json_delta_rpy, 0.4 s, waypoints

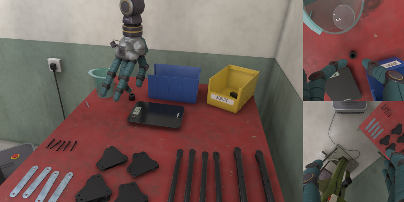R 751 60 417, 0 0 -100, 0 100 0, 202, tips 0 -119 232, 37 116 235, 0 116 235, -37 116 235. L 312 725 76, -1 -1 -100, -41 91 -1, 48, tips 0 43 232, 37 -161 209, 0 -33 233, -37 -163 207. Camera 1216 255 564, -74 46 -49, 53 85 1

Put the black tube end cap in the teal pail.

{"right": {"position": {"x": 0.2, "y": -0.2, "z": -0.1}, "rotation": {"roll": 0.1, "pitch": 0.0, "yaw": 0.0}}, "left": {"position": {"x": -1.9, "y": -4.7, "z": -15.5}, "rotation": {"roll": 1.1, "pitch": -0.2, "yaw": -4.6}, "thumb": {"thumb_x": 0.0, "thumb_y": -4.1, "thumb_z": -0.1}, "index": {"index_x": 0.0, "index_y": -3.3, "index_z": -2.6}, "middle": {"middle_x": 0.0, "middle_y": -3.6, "middle_z": 0.6}, "ring": {"ring_x": 0.0, "ring_y": -0.1, "ring_z": -0.8}}}
